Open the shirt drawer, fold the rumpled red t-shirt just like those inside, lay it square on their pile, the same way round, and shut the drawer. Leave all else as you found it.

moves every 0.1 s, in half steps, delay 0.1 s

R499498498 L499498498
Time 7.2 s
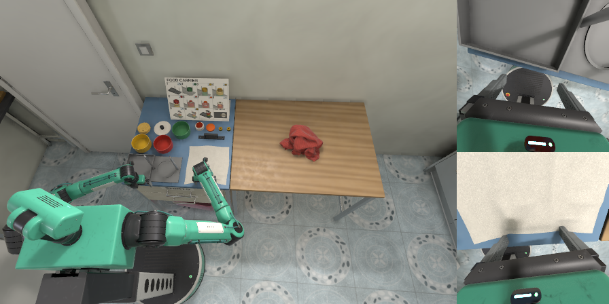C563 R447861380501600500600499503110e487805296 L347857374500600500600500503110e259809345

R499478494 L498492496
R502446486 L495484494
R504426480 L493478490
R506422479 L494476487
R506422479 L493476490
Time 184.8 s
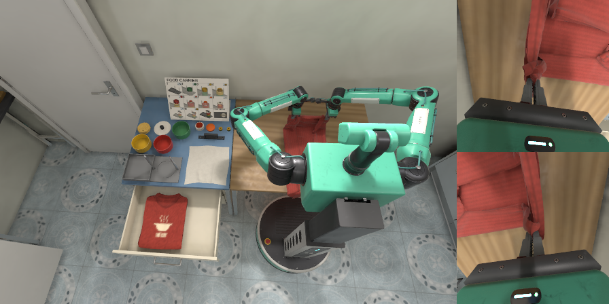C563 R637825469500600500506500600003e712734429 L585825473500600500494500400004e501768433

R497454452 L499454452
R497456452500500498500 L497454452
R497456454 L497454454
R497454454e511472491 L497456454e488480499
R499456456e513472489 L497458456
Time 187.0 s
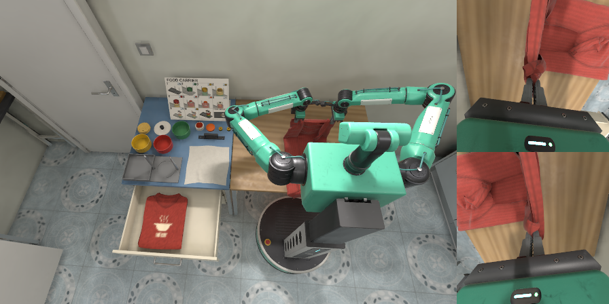C563 R636809451501600500506500600003e719723422 L584809454500600499494499400004e494762429

B447500500
B445500500
B448500500
B456500500
B469500500
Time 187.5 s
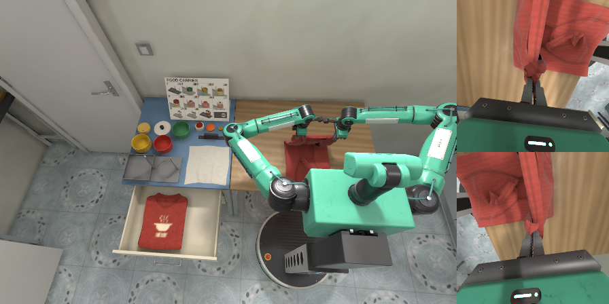C563 R634808422501600501506499600003e717723395 L582808425500600500494500400004e493762403

B486500500
hold
hold
hold
hold
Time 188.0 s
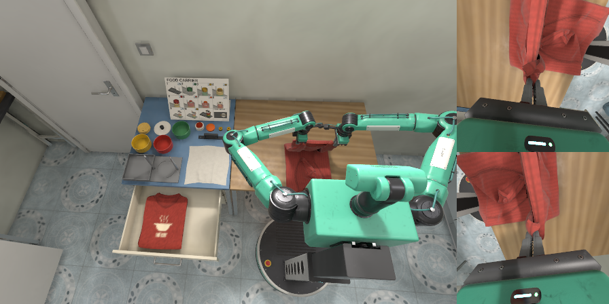C563 R634809416501600500506500600003e716723387 L582809419500600499494499400004e493762395

hold
hold
hold
hold
hold
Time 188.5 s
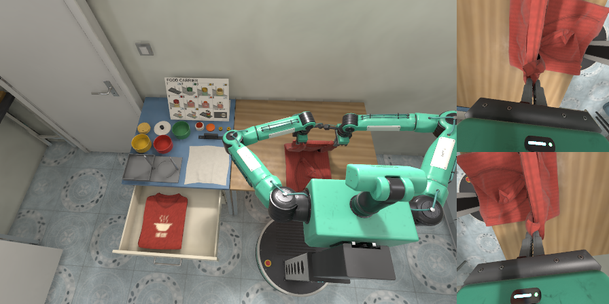C563 R634808415501600500506500600003e717723387 L582808418500600500494500400004e492762395

hold
hold
hold
R499514484502500500500 L499514484502500500500
R498528470504500500500 L498528470504500500500
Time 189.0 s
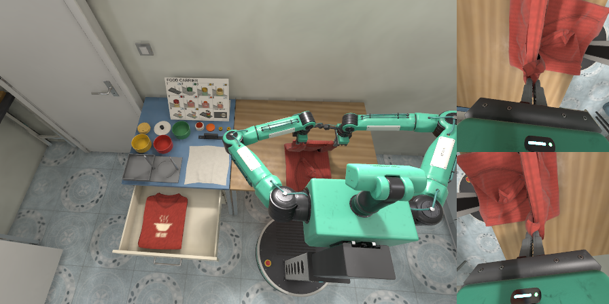C563 R634808415501600500506500600003e717723387 L582808418500600500494500400004e492762395

R497534462504500500500 L497534462506500500500
R497532462504500500500 L497534462
R500532464504500500500 L498534464504500500500
R500534464506500502500 L498534466504500500500
R498534464 L498534466504500500500
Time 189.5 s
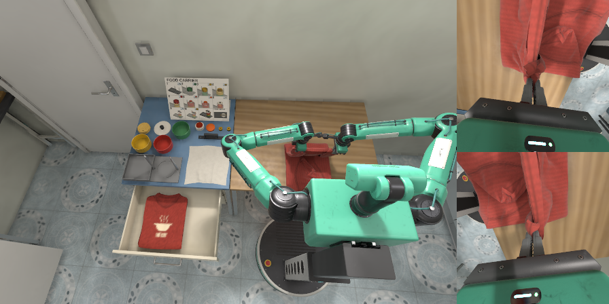C563 R633817406501600504506496600003e717728387 L581817410500600503494503400004e490767391

R498534464504500500500e496518504 L498534464504500500500
R498532464504500500500e490514507 L498534464506500500500
R498530464506500500500e494522504 L496534464506500500500
R498532464e494526504 L498532464506500500500
R500536464504500500500 L497536462
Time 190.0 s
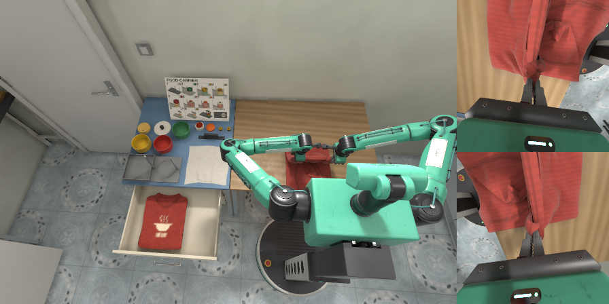C563 R633827397501600508506492599003e716733388 L581827401501600508494508401004e488772387

R500532466504500500500 L498532466504500500500
R498532464506500500500 L498534464504500500500
R497534462 L498534464506500500500
R498534464504500500500 L498534464506500500500
R498532464504500500500 L498534464506500500500
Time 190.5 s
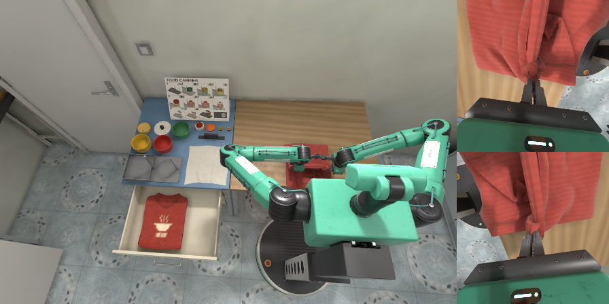C563 R632837388501599512506488599003e714741389 L580837391501599512494512401004e487779384

R498530466506500500500 L498532466
R501518478 L499518478502500500500
L499504492
hold
R500500500
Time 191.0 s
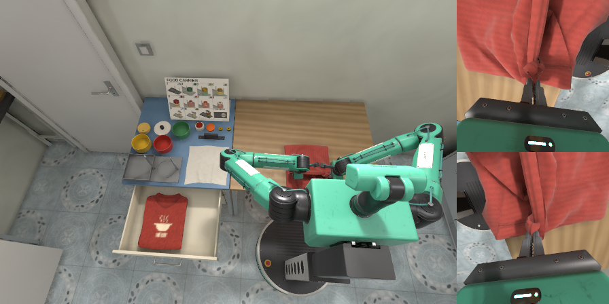C563 R632843382501599515506485599003e713748389 L580843385501599515494515401004e486783381

hold
hold
hold
R500500498 L500500500
hold
hold
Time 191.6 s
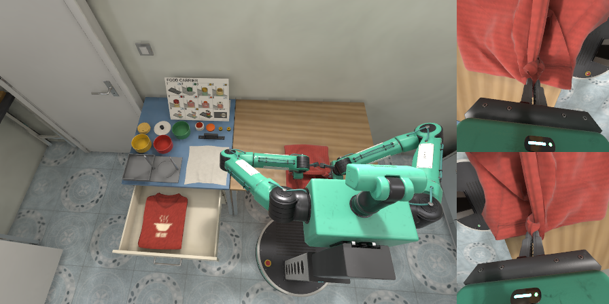C563 R632843382501599515506485599003e713748389 L580843385501599515494515401004e486783381

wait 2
R499506490504500500500 L499506488506500500500
R499514480510500499500 L499514480510500499500
R498516476512498499500e486524503 L498518476512500499500
R500516476512498499500e488522503 L498518476512500501500
R498518476510500499500 L498518476510500501500
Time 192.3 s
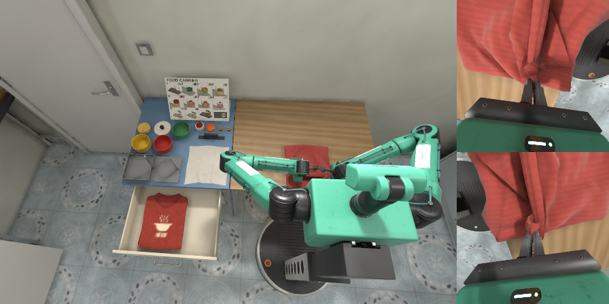C563 R632846379501598520506480598003e711752389 L579846382502598520494521402004e486786379

R500518476510500499500 L500516476510500499500
R501516478512500499500 L500516476512500499500
R498518476512500501500 L498518476512500499500e503514492
R498518476510500499500e497548486 L498518476510500499500
R499516478510500499500e505556478 L498516476510500499500
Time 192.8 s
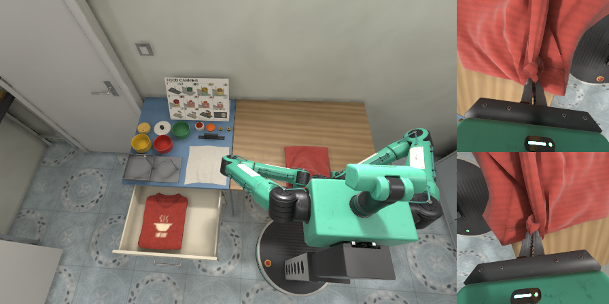C563 R631851373502595530506470595003e708761389 L579851376502595530494530405004e487791376

R498512476512500499500e499548482 L498514476512500499500
R500510476514500499500 L499510478514500501500
R499508478514500499500e489538489 L499508478514500499500
R499508478514500499500e495544484 L498508476514500499500
R498508476514500499500e497546480 L498508476514500499500
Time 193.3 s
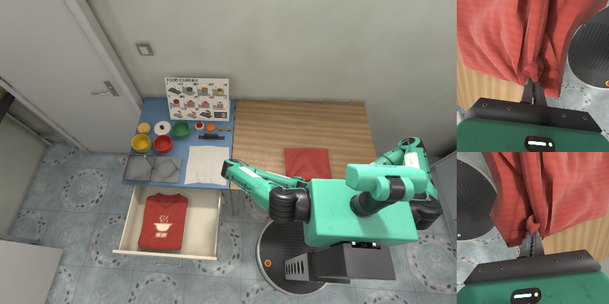C563 R631855367502592540505460591003e707773384 L579855370502591541494541409004e489795372

R499508478514500499500e497542480 L501508478512500499500
R499504486 L499504486508500499500
hold
hold
hold
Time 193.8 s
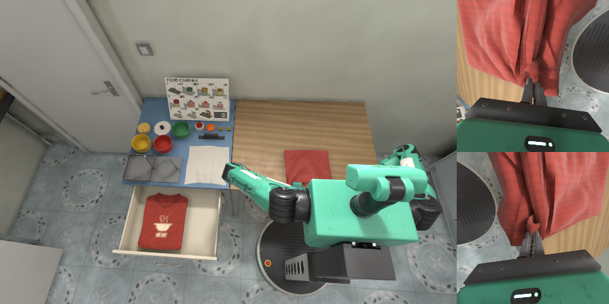C563 R631856363503588548505452588003e706782381 L578857366503587548495549413004e490799369

hold
hold
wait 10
R500500496510500499500 L500500494508500499500
R499500492518500501500e497534480 L499500492518500499500
R499500490522500501500e504548468 L499500490522500499500
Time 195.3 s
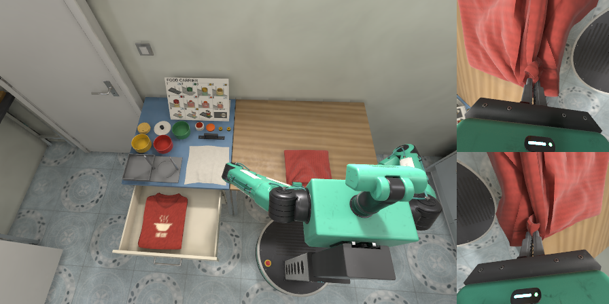C563 R631856363503587550505450586003e705783381 L578857366503587550495550414004e490800369

R499498490522500499500e505550462 L501500490520500499500
R499498492522500499500e505546460 L501498492520500501500
R499500492522500499500e505544460 L499500492522500501500
R499500490522500499500e505544460 L499500490522500499500
R499500490522500499500e505540460 L499498490522500499500e505522478
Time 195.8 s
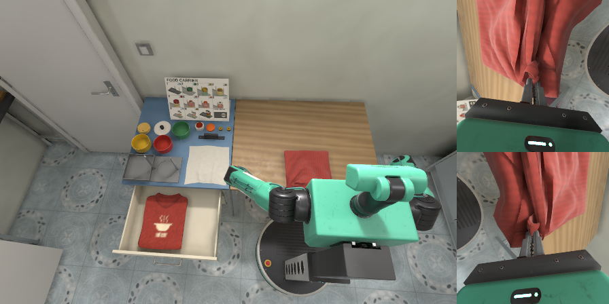C563 R630857361504575566505434575003e706796370 L578857364504575566495566425004e493804366

R499498490522500499500e505536460 L499498490520500499500e495526462
R499498490522500499500e505534460 L499500490520500499500e491526454
R499500490522500499500e505532460 L499500492522500499500e491526454
R499500492522500499500e505530460 L499500490522500499500e493524454
R499498492522500501500e505528460 L499498490522500499500e493522454
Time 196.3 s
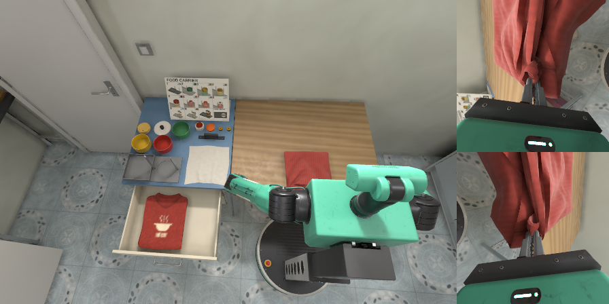C563 R630857359505561579504421561003e707806359 L578857362504561579496579439004e492811357

R499498490520498499500e505524462 L499498492520500499500e493518456
R499498492512498499500e504514476 L500498494512500499500e494510474
L500498496
R500500500502500500500
hold
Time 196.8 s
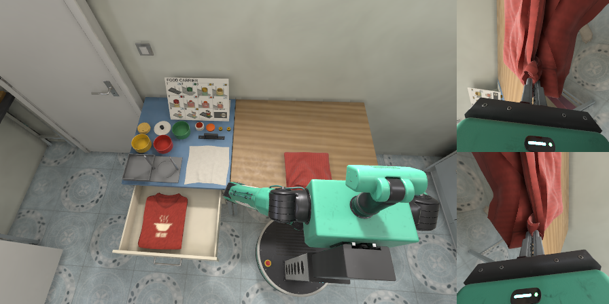C563 R630856357505550587503413550003e708811351 L578857360505550586497586450004e491815348

hold
hold
hold
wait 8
R500492500500500500515e506500494 L500494500502500500514e496500494
R500488502e511500489 L500488502e491500489
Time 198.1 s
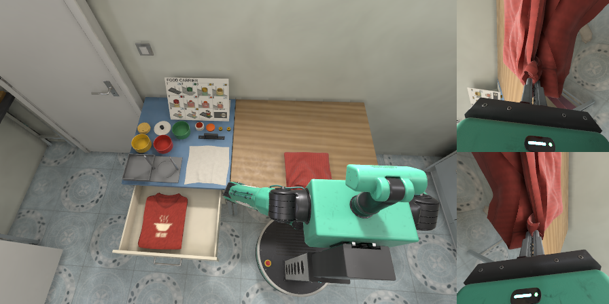C563 R630857357505549587503413549003e708811351 L578857361505550586497586450004e491815348

Le493500492
R500496498 L500496498500500500500
hold
hold
hold
hold
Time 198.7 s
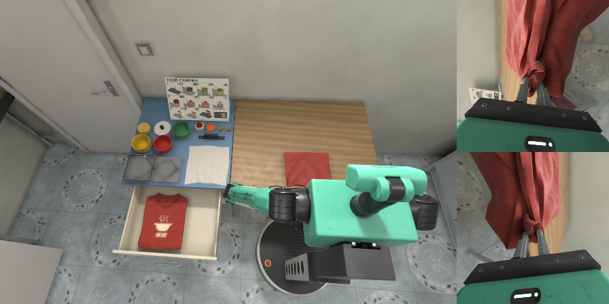C563 R630855358505550587503413550018e709811350 L578855361505550586497587450018e490815347

R501498492e503504490 L499498492e495504488
R501498486e507510478 L499498486e492506476
R499498482e506512474 L499498482e492506474
R499496482e506510474 L499496480e494506474
R499496482e506510474 L501496482e494506474
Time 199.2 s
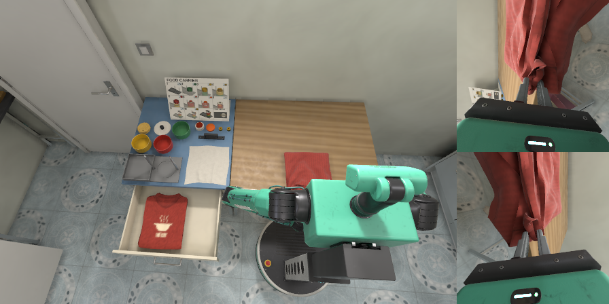C563 R630855355505550587503413550018e710813346 L578855358505550586497587450018e489816343

R499498482e504510474 L501498484e494506472
R499498482e504510476 L499498482e492506472
R499496482e504510474 L499496480e492504472
R499496480e504510472 L499496482e494504474
R499496482e504508474 L499498482e494504474
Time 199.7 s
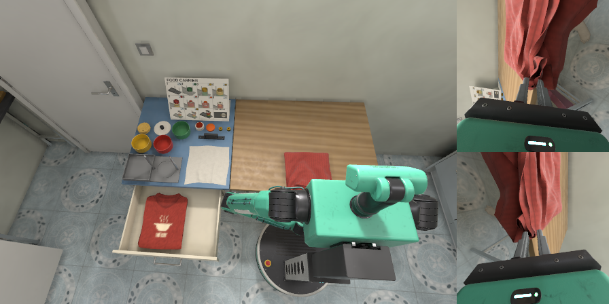C563 R630854351505550587503413550018e712816339 L578855354505550586497587450018e487817335

R499498482e504508474 L499498482e494504472
R499496482e504508474 L499496482e494504472
R499496480e504508472 L499496480e494502470
R499496482e504506474 L499496482e494502472
Re503504484 L499498488
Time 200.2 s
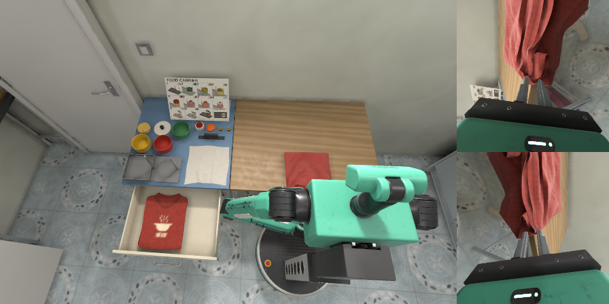C563 R630854346505550587503413550018e713818331 L577854349505550586497587450018e486819327

hold
hold
hold
hold
hold
R502504494508502499540 L498502496508500499540
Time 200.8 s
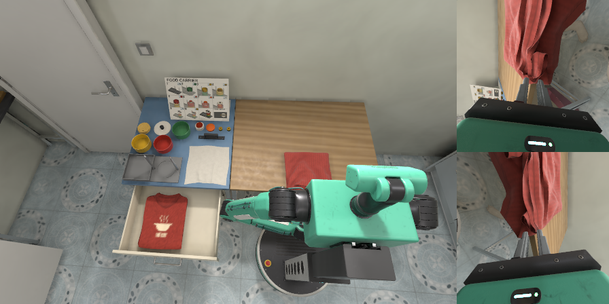C563 R630854345505550587503413550018e713818329 L577854348505550586497587450018e486819325

R504508494514502499540e500506476 L496506494516500499540
R503508492518500501540e504506470 L493508492518500499540e499502486
R505508492518500501540e502506472 L493508492518502499540e497502478
R505508492518500499540e500508474 L494508494518502499540e496502476
R503508492518500499523e498506474 L496506494518500499524e499502478
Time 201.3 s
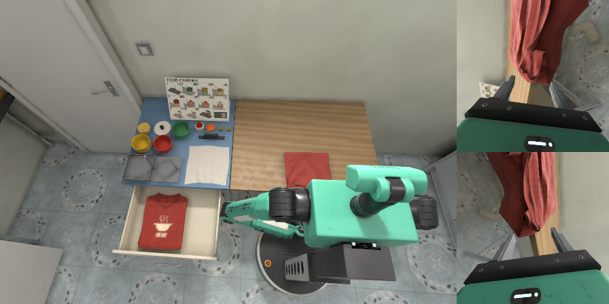C563 R631856344505539592503408539087e713820324 L576856347505539592498592461086e485819322

R504508494518500499500e498506474 L495508492518500499500
R503508492518500499500e496506474 L495508492518500499500
R504510496518500499500e497506478 L498508496518500499500e505504490
R500512500516500499500e495506480 L500510500516502499500e505504482
R500514502516500499500e493508480 L500514500516502499500e505506482
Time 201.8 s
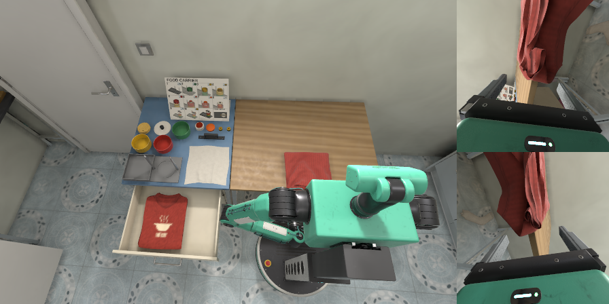C563 R632858343506522597502403522110e713822317 L575858346506523597499597477110e486820318

R500514500516500499500e493508480 L500514502516500499500e509508483
R500512502516500499500e491508483 L500512502516500499500
R500512500516500499500e491506483 L500512500516500499500
R500514502516500499500e489506481 L500514502516500499500e514508493
R500514504514500499500e491506481 L500512504516500499500e511508485
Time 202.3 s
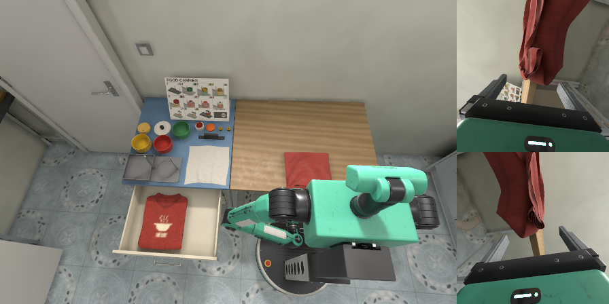C563 R632862343506507600501400507110e711824312 L575862347507507600500600493110e489822315

R501508514510500499500e499502482 L501506514e505504484
R502502526e507498482 L502502526e500500496
R502500532e511496479 L500500532
R502498534e509496481 L502500534
R502498532 L502500534
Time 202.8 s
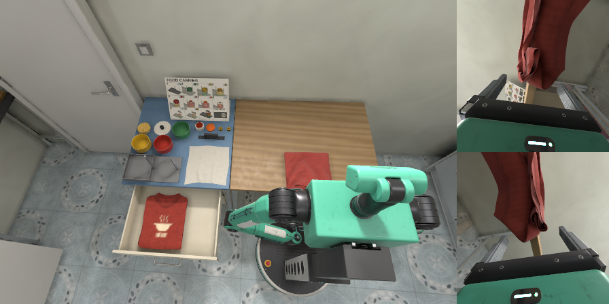C563 R632864349506500600500400500110e711824307 L575864352506500600500600500110e490823314

R502498532 L502498534
R502500534 L502498534
R502500532 L502498530
R501498518 L501498518
R500498504
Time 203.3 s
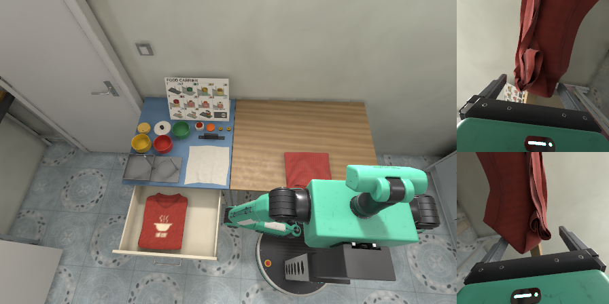C563 R632864358506500600500400500110e712823309 L576864361507500600500600500110e490822318

hold
hold
R500494494500500500474 L500496494502500500474
R499490492 L499492492
R499488490 L499490490
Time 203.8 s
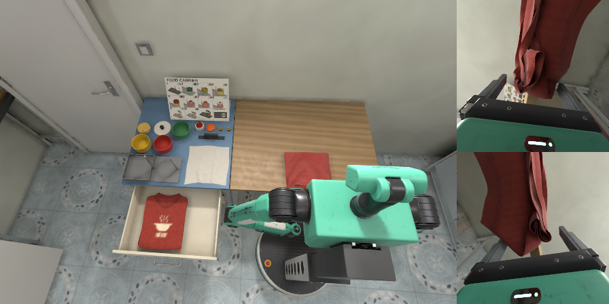C563 R632864358506500600500400500110e712823309 L576863362507500600500600500102e490822318

R499488490 L499488490500498500500
R499488492 L499488490
R499490492 L499490490
R500494494
hold
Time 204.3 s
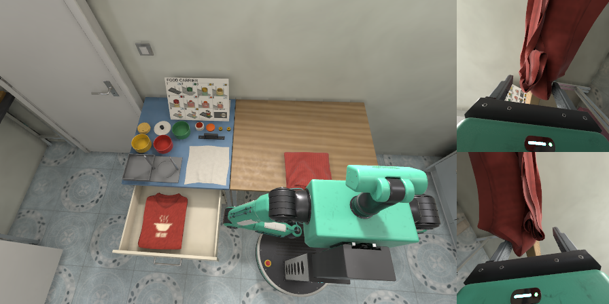C563 R632861356506500600500400500084e713823308 L576861360506500600500600500084e489822317

L500498498
hold
R500498498500500500466 L500498498500500502466
R500492498498500500500 L500494498
R502488496496500500500 L500488496498500500500
R502486496496500500500 L500486496496500500500
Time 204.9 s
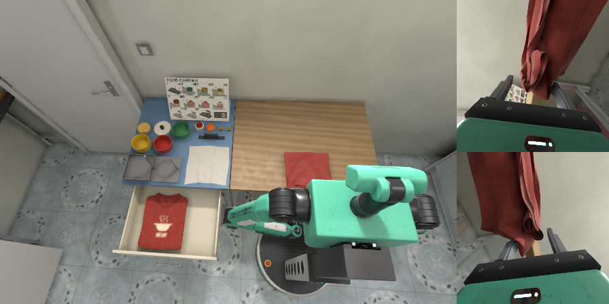C563 R632860356506501600500400501051e713823308 L576860359506500600499600500084e489822317

R500486496496500500500 L500486496494500500500
R500486496496500500500 L500486496
R500486496496500500500 L500486498496500500500
R500486498494500500500 L502486500494500500500
R500486502492500501500 L502486502492500501500
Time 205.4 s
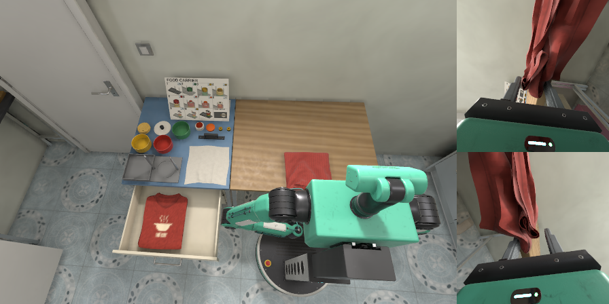C563 R632856355506506600500400506050e715821307 L576856359506505600499600495050e487821316

R500486502492500501500 L500486502492500501500
R500486502492500501500 L498486502492500501500
R500486502492500501500e509494507 L498486502492500501500e491494509
R500486504492500501500 L500486502492500501500
R501492508490500501500 L503492508490500499500
